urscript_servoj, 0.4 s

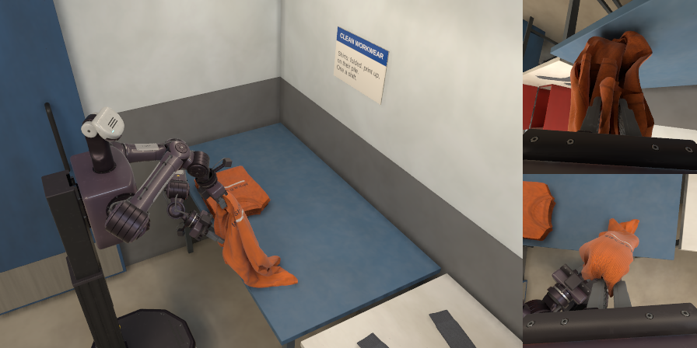R joints 15 130 27 130 -71 43 140, 377 -270 1232, 34 5 -94, 17 -99 0, 9. L joints 78 2 -93 113 -53 -64 133, 391 -212 1014, 65 -55 -53, 65 76 0, 23. Torso joints 742. Base. Camera -57 -1422 2237, 37 72 -58, 89 -46 -1
servoj([0.2674, 2.2603, 0.4664, 2.2657, -1.2447, 0.7509, 2.4452]) # right
rq_move(235) # right
servoj([1.3625, 0.0384, -1.6216, 1.9692, -0.9177, -1.1162, 2.3288]) # left
rq_move(202) # left
set_torso([0.742])
set_base([0.000, 0.000, 0.0000])

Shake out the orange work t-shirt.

servoj([0.2692, 2.2589, 0.4660, 2.2660, -1.2448, 0.7509, 2.4438]) # right
rq_move(243) # right
servoj([1.3583, 0.0368, -1.6161, 1.9668, -0.9249, -1.1147, 2.3293]) # left
rq_move(221) # left
